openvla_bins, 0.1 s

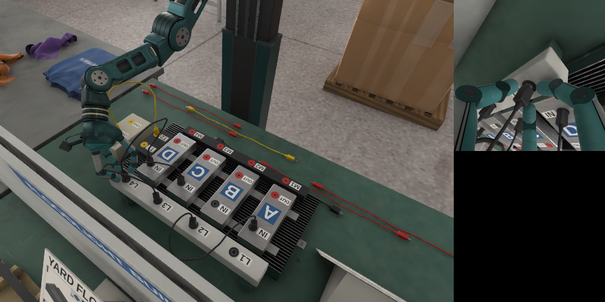R -288 56 774, 25 82 52, 28 -57 77, 29, tips 0 -25 152, 17 10 152, -21 12 152. Base. Camera 769, 3 -67 -74

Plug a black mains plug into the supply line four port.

128 128 128 128 128 128 49 128 128 128 128 128 128 128 128 128 128 128 128
